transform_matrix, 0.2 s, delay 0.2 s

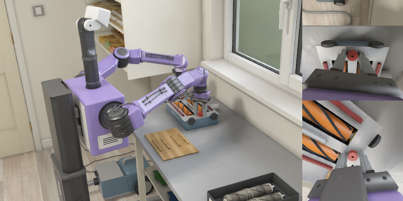R 611 26 80, 0 0 -100, 58 -82 0, 38. L 644 280 78, 0 0 -100, 96 -29 0, 38. Base. Camera -384 -1545 964, 38 84 -40, 90 -44 -6
right matrix: 0.816 0.579 -0.002 0.611 0.579 -0.816 0.000 0.026 -0.002 -0.001 -1.000 0.080; gripper: 0.038
left matrix: 0.290 0.957 0.000 0.644 0.957 -0.290 -0.001 0.280 -0.001 0.000 -1.000 0.078; gripper: 0.038
base: 0.000 0.000 0.000

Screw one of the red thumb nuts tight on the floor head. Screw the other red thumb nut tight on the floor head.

right matrix: -0.088 0.996 -0.002 0.611 0.996 0.088 -0.002 0.027 -0.002 -0.002 -1.000 0.079
left matrix: -0.679 0.735 0.001 0.645 0.735 0.679 0.000 0.281 -0.001 0.000 -1.000 0.079
